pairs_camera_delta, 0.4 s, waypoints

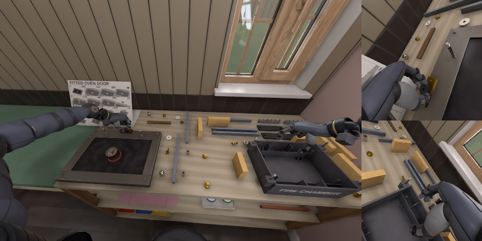R 462 97 508, 0 74 67, -45 -60 66, 63, tips 15 8 124, 23 86 126, 6 86 125, -10 40 66, -21 39 60. L -344 52 744, -1 74 68, -66 51 -56, 17, tips 17 -31 124, 24 -63 125, 6 -64 125, -10 -43 56, -22 -42 50. Base. Head 8 42. Camera 598, 0 -74 -67

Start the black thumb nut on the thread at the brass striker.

R: position x=+0 y=+0 z=+0 grip=+1 thumb thumb_x=+0 thumb_y=+0 thumb_z=+0 middle middle_x=+0 middle_y=+0 middle_z=+0 ring ring_x=+0 ring_y=+0 ring_z=+0 little little_x=+0 little_y=+0 little_z=+0 | L: position x=-1 y=-1 z=-1 rotation rx=-0.5 ry=+28.3 rz=+25.5 grip=-15 thumb thumb_x=+1 thumb_y=-20 thumb_z=-7 index index_x=-2 index_y=+12 index_z=-4 middle middle_x=-1 middle_y=+10 middle_z=-4 ring ring_x=+0 ring_y=+0 ring_z=+0 little little_x=+0 little_y=+0 little_z=+0 | base forward=+0 left=+0 turn_left=+0.0
